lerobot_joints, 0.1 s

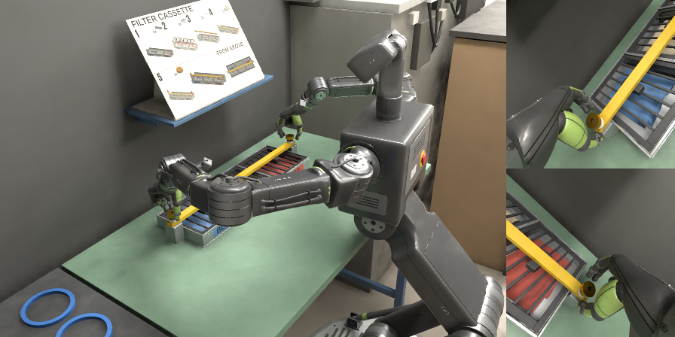R joints 75 74 -74 118 61 -66 46, 476 -316 102, 1 0 -100, 100 3 1, 46, tips 15 16 124, 23 77 125, 6 78 125, -10 40 66, -21 39 60. L joints 107 62 -114 95 95 -44 4, 547 301 103, 0 1 -100, -89 46 1, 46, tips 15 -16 125, 23 -77 125, 7 -77 125, -10 -40 66, -22 -39 60. Torso joints 364. Base. Camera -327 1231 915, 47 -74 -48, -86 -51 -5
{"right_j1.pos": 75.3, "right_j2.pos": 74.5, "right_j3.pos": -74.2, "right_j4.pos": 118.1, "right_j5.pos": 61.2, "right_j6.pos": -65.5, "right_j7.pos": 46.2, "right_grip.pos": 48, "right_thumb_x.pos": 15.5, "right_thumb_y.pos": 16.3, "right_thumb_z.pos": 123.9, "right_index_x.pos": 23.3, "right_index_y.pos": 77.3, "right_index_z.pos": 125.5, "right_middle_x.pos": 6.4, "right_middle_y.pos": 77.6, "right_middle_z.pos": 125.1, "right_ring_x.pos": -9.7, "right_ring_y.pos": 40.2, "right_ring_z.pos": 66.0, "right_little_x.pos": -21.1, "right_little_y.pos": 38.9, "right_little_z.pos": 59.7, "left_j1.pos": 107.1, "left_j2.pos": 62.0, "left_j3.pos": -113.7, "left_j4.pos": 94.6, "left_j5.pos": 94.7, "left_j6.pos": -44.3, "left_j7.pos": 3.9, "left_grip.pos": 48, "left_thumb_x.pos": 15.1, "left_thumb_y.pos": -15.9, "left_thumb_z.pos": 124.7, "left_index_x.pos": 23.4, "left_index_y.pos": -77.0, "left_index_z.pos": 125.1, "left_middle_x.pos": 6.7, "left_middle_y.pos": -77.2, "left_middle_z.pos": 125.0, "left_ring_x.pos": -10.2, "left_ring_y.pos": -40.1, "left_ring_z.pos": 66.1, "left_little_x.pos": -21.8, "left_little_y.pos": -38.7, "left_little_z.pos": 59.8, "t1.pos": 364.2, "forward.pos": 0.0, "left.pos": 0.0, "turn_left.pos": 0.0}

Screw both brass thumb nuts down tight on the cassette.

{"right_j1.pos": 75.0, "right_j2.pos": 75.7, "right_j3.pos": -73.9, "right_j4.pos": 116.1, "right_j5.pos": 67.1, "right_j6.pos": -60.9, "right_j7.pos": 34.8, "right_grip.pos": 49, "right_thumb_x.pos": 15.7, "right_thumb_y.pos": 15.7, "right_thumb_z.pos": 123.9, "right_index_x.pos": 23.2, "right_index_y.pos": 77.2, "right_index_z.pos": 125.5, "right_middle_x.pos": 6.4, "right_middle_y.pos": 77.6, "right_middle_z.pos": 125.0, "right_ring_x.pos": -9.8, "right_ring_y.pos": 40.3, "right_ring_z.pos": 66.0, "right_little_x.pos": -20.8, "right_little_y.pos": 38.8, "right_little_z.pos": 59.7, "left_j1.pos": 110.0, "left_j2.pos": 61.6, "left_j3.pos": -117.4, "left_j4.pos": 97.6, "left_j5.pos": 86.4, "left_j6.pos": -44.0, "left_j7.pos": 19.1, "left_grip.pos": 48, "left_thumb_x.pos": 15.2, "left_thumb_y.pos": -16.0, "left_thumb_z.pos": 124.7, "left_index_x.pos": 23.4, "left_index_y.pos": -77.2, "left_index_z.pos": 125.1, "left_middle_x.pos": 6.7, "left_middle_y.pos": -77.2, "left_middle_z.pos": 125.0, "left_ring_x.pos": -10.3, "left_ring_y.pos": -40.1, "left_ring_z.pos": 65.5, "left_little_x.pos": -21.5, "left_little_y.pos": -38.6, "left_little_z.pos": 59.9, "t1.pos": 364.6, "forward.pos": 0.0, "left.pos": 0.0, "turn_left.pos": 0.0}
